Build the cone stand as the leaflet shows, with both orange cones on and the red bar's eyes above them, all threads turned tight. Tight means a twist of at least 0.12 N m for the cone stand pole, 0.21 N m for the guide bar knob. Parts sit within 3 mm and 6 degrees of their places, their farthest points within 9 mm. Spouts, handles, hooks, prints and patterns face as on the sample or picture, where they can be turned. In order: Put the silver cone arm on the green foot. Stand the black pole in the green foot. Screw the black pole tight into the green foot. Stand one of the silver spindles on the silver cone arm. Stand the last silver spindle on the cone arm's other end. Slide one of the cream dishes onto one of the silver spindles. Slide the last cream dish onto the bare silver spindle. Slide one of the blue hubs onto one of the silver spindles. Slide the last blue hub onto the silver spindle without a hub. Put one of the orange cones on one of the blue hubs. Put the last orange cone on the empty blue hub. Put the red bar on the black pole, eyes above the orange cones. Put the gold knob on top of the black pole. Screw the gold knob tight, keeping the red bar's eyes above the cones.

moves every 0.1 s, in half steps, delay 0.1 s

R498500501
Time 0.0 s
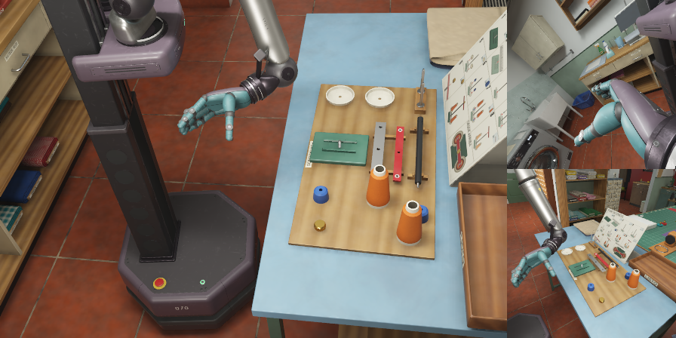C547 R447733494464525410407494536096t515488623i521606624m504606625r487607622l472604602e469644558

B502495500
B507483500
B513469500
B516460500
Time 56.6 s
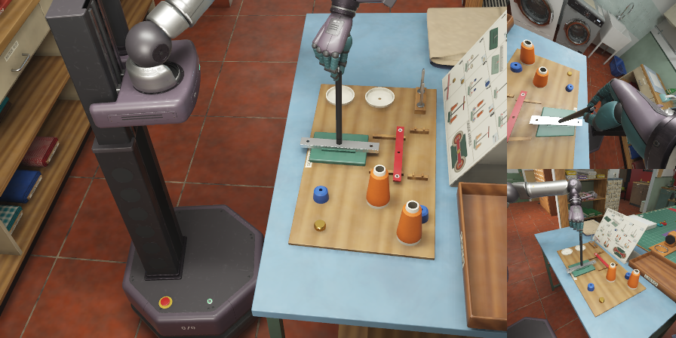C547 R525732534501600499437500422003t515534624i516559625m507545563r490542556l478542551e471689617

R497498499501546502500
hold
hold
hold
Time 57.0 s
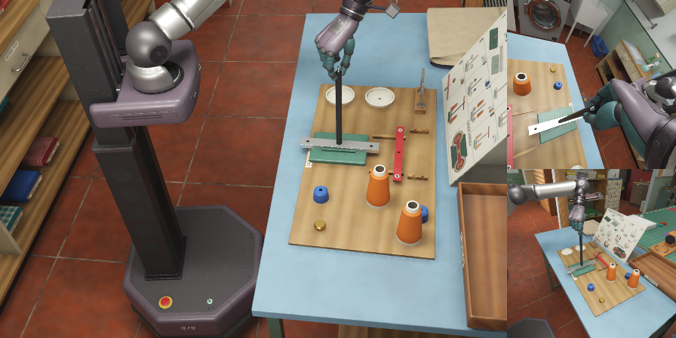C547 R525732534501600499419500442003t516534624i516559625m507545563r490542556l478542551e478692609

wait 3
R498496497
hold
hold
R495496496500480500500t502512496i502488496r500501500
R497496495500458500500t500503499i500497499r500501500e475494532
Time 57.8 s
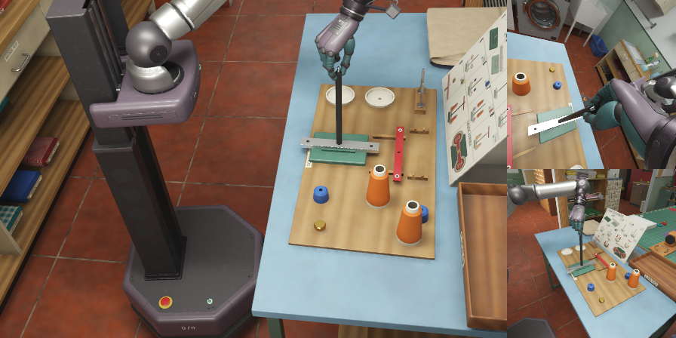C547 R525732534500600500419500442003t516534624i516559625m507545563r490542556l478542551e478692609

R495496496500424500500t500498500i500502500r500499500
R497496495500396500500t500497500i500504500r500499500
R496496498500378500500t500494500i500506500m500500501r500499501l500500501e410446568
R496496498500372500500t499495500m500500504r500499504l501498503
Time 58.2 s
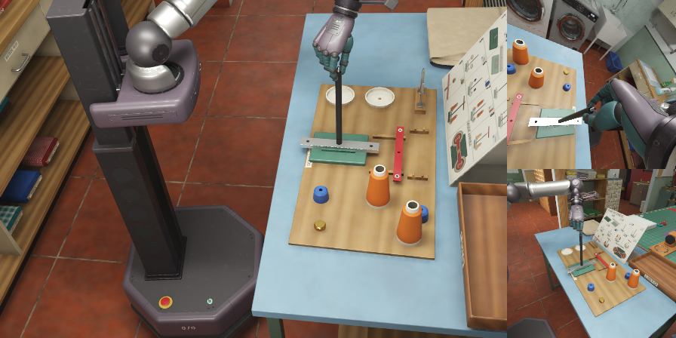C547 R525732534501600500445501417007t516531624i516561625m507545563r490542556l478542551e471688616

R498498497498370501500m500499504l501498505
R498500497497370499500m499499508r500499506l500499503
R498502497497372499500l500500502
R497500499499376498500m500501504r500499503l500500502
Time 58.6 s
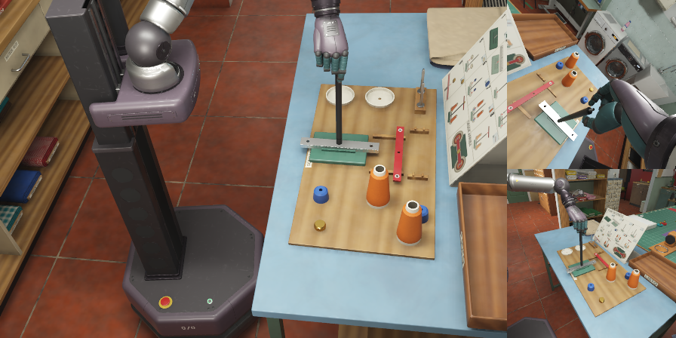C547 R525732534499600501516501401014t515527624i516566626m507544568r490540560l478540555e455673621

R497502499499382498500m500500502r500500502
R497502499501386497500t500501500m500500502r500500502e416352312
R498500501501392497500r500500502l501500502
R500494500500400496500m500500502r500500502
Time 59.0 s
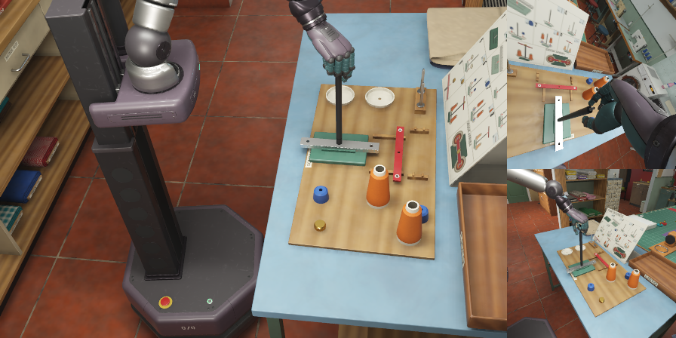C547 R525733533498600501576502435014t515526624i516567626m506543572r490540564l478540557e440645600

R500490500500406496500
R500488500500406496500l500500501e486478391
R498490501500398496500l500499501e514496421
R499494503501390497500
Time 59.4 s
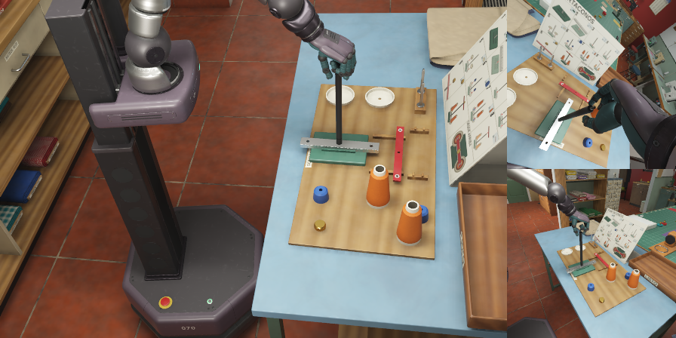C547 R525732533498600500600502493013t515527624i516567626m506543574r490540566l479540559e434635570

R500496500502380496500
R500498500503374498500
R499498498503370498500
R497500499502368499500e595550448
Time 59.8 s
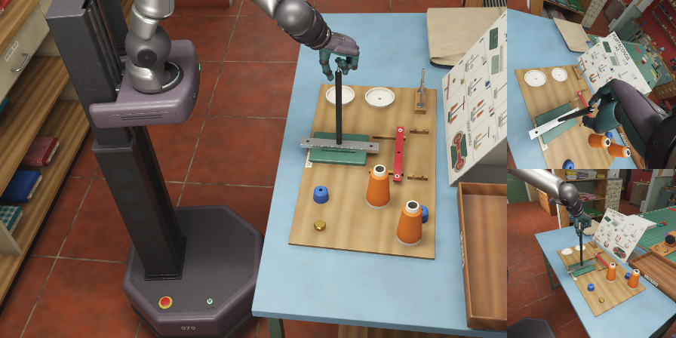C547 R525732534499600499587501550013t515527624i516567626m506543574r490540566l479539560e442637563

R496500500503368501500
R494500499503368501500
R494500499502368503500
R494500499501374502500e576560474
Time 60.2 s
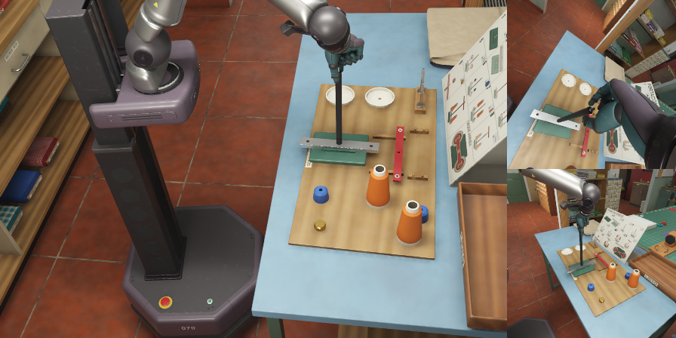C547 R526732534501600499528501596013t515527624i516567626m506543574r490540566l479539560e456645555

R496500500501394502500
R496500500501420502500
R497500499501452502500
hold
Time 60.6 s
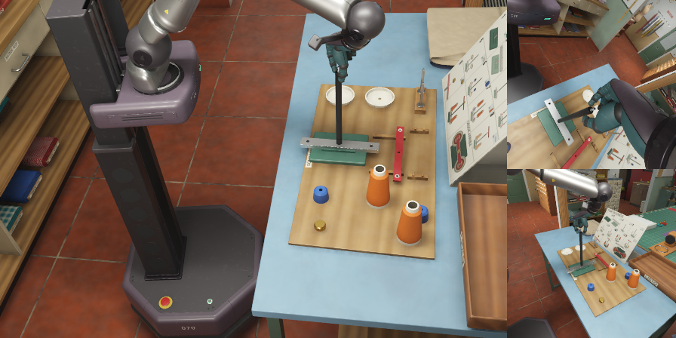C547 R525732534501600500465500594013t515527624i516567626m506543574r490540566l479539560e466653552

hold
R497498499
hold
R497498499500500500500
hold
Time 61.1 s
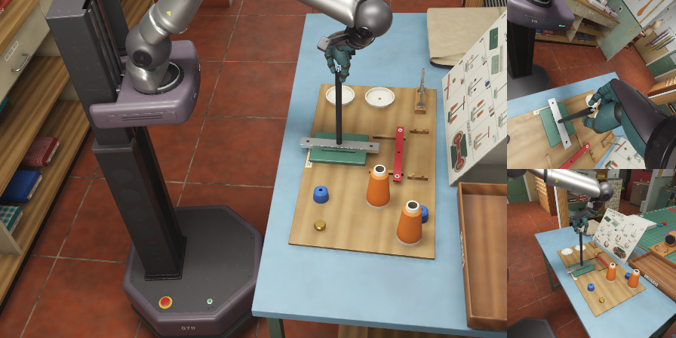C547 R525732534500600500456500590013t515527624i516567626m506543574r490540566l479539560e468655551

Rt500505500i500495500
R498500501
R499500503t500505500i500495500
Rt499505500i500494500
R498500504500504500500i500494500
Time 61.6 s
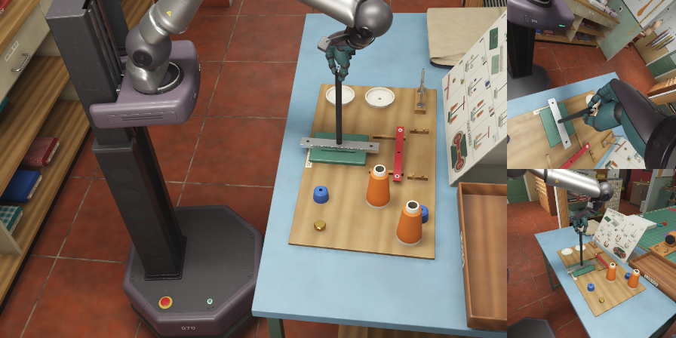C547 R525732534500600500456500590006t515532625i516562626m506543574r490540566l479539560e468655551

R497500502500522500500t500501500i500497500
R498500501500546500500t501508497i502492497m500500499r500500499l500500499
R498502501499578498500t501516494i502487494m500500497r500500497l501500497
R500500500499604498500t502521492i503483492e451456519
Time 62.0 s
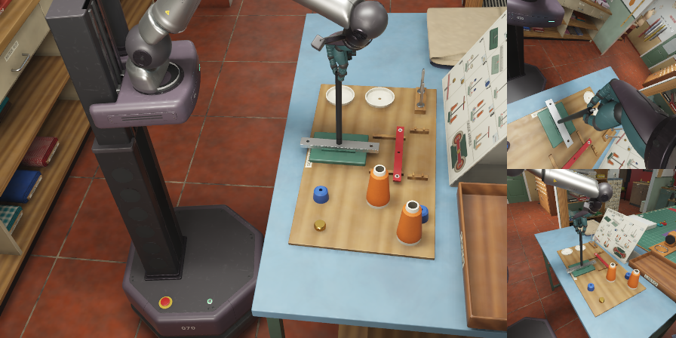C547 R525732534500600500477500597004t515533624i516559625m506544573r490540565l479539558e465652551

R500498500500622500500m500500497r500500497l501501497
R500498500500628500500i503483494m500500497r500500497l501501497
R499498498500630500500t503519494m500500497
R499498498499632498500m500500497r500500497l500500498
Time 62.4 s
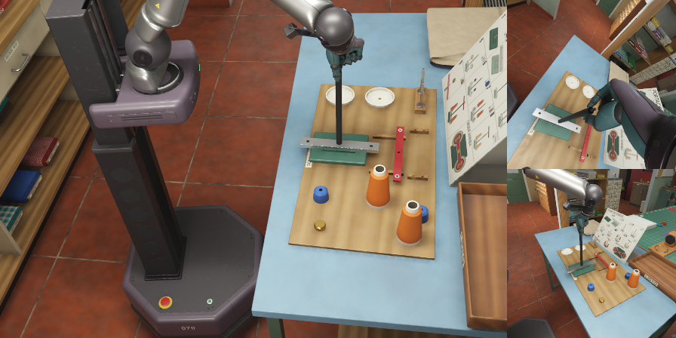C547 R526732534499600500538501592003t515533624i516558625m506544570r490540562l479540555e457646555

R499498498499632498500m500500497r500500497l500500498e409454554
R497498499499630498500
R496500498499626498500t503520493m500500497r500501498l500501498
R496500498499620498500
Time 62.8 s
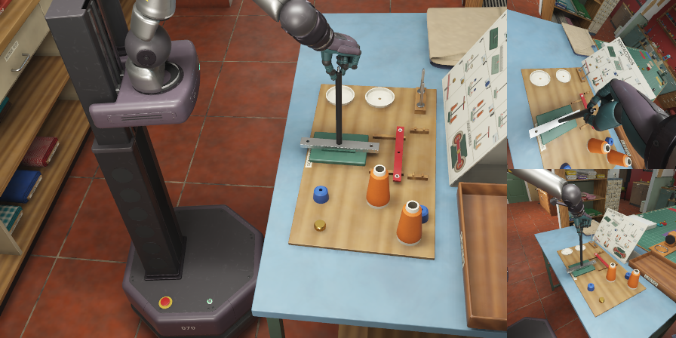C547 R526732534499600500591501541003t514533624i516558625m507544567r490540559l479540553e442638563

R496500498499610498500t504519493m500500497r500501498e454488559
R498500497499600498500
R498502497499594498500m500501498r500501499l500501499
R498502497497596499500e530546651
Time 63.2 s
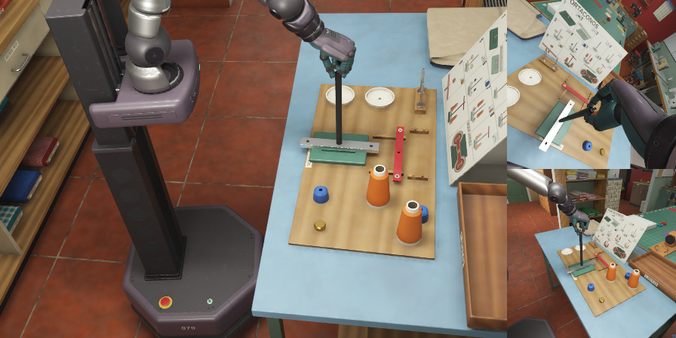C547 R525732534499600501598501478002t515534624i516559626m507544564r490541557l479541552e433635573

R496500498496602500500
R497498499496608500500r499502499
R497498499496612500500
R497498499496618500500
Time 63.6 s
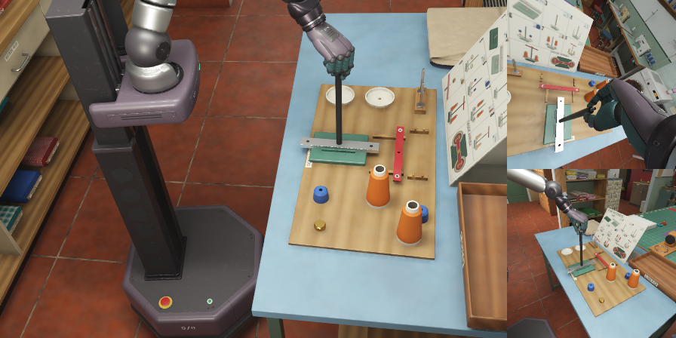C547 R525732534500600501569501427003t515534624i516559626m507545563r490542556l478542551e439645600

R496498498497624502500
R496498498498628501500
R494498499498630501500e607638516
R494498499498632501500
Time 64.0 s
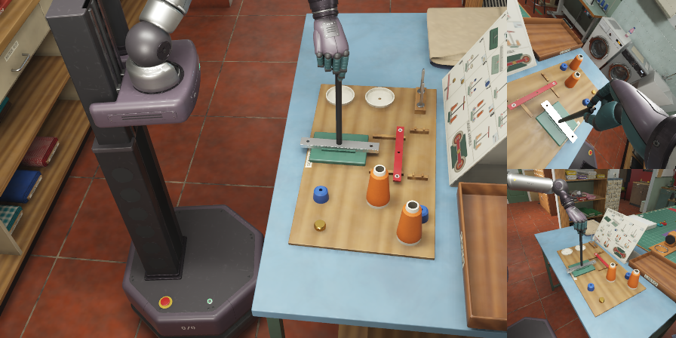C547 R526732534501600500504500400003t515534624i516559626m507545563r490543556l478542551e454673621

R496500500501632502500
R496500500501624502500e597560428
R496500500501602502500
R496498500501574502500
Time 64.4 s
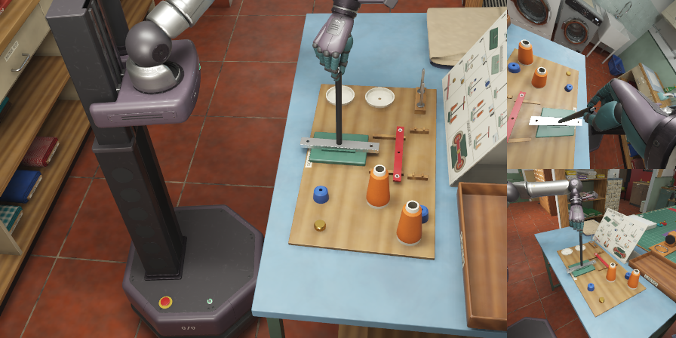C547 R525732534500600499436500423003t515534624i516559626m507545563r490543556l478542551e471688616

R496498500501544502500t503516495i502484494
Rt503511497i501489496
Rt502509497i501492497
Rt502511497i502490497
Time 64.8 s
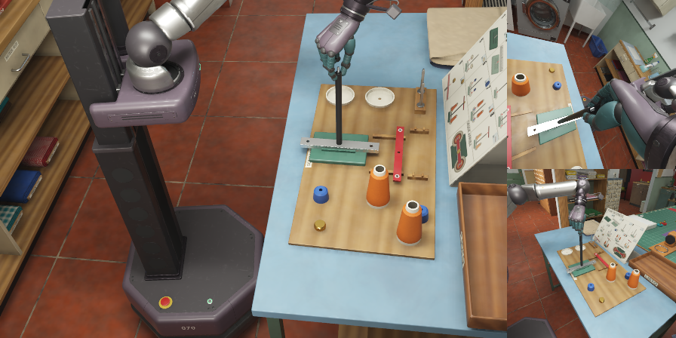C547 R525732534499600499418499442004t517533624i516559625m507545563r490543556l478542551e478691609

Rt501514496i502488496
R496498498502498499500t500512496i501489496
R496500498501482497500t500505499i500495499
R496498498501462497500t500499500i500501500
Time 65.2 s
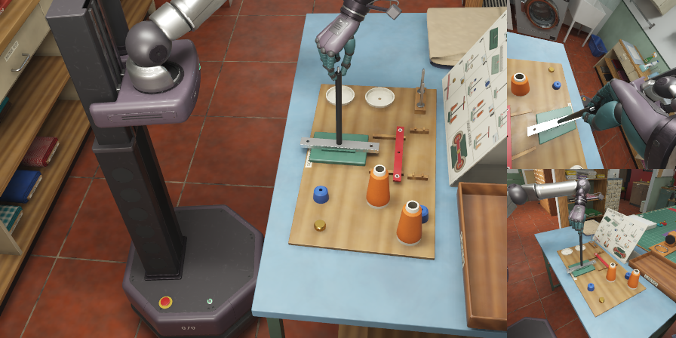C547 R525732534499600500419499442004t518533624i516559625m507545563r490543556l478542551e478691608

R497498499501430497500t500497500i500503500e451484554
R496498498500402500500t500495500i500505500
R496498498500380500500t499494500i500506500m500498503r500499504l500499503
R498498497499372498500t498496500m500497505
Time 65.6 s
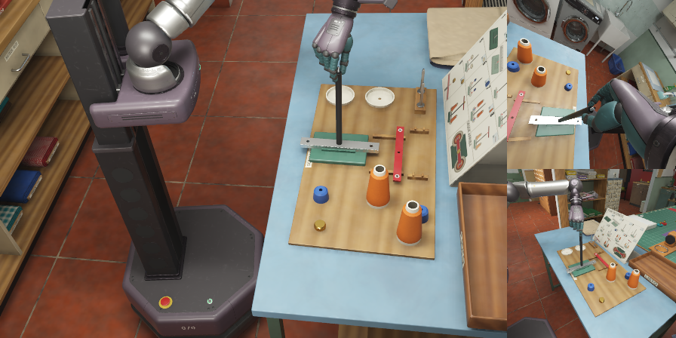C547 R525732534501600501457501410011t518529625i516564626m507544563r490543557l478541551e468686618

R498498497497368499500m500500506r500498507l501498506e397404531
R498500497496368498500t498500500m500500506
R498500497496370498500m500501505r500501503l500500503
R496500498496374498500i499499500m500500505r500500502l500500502
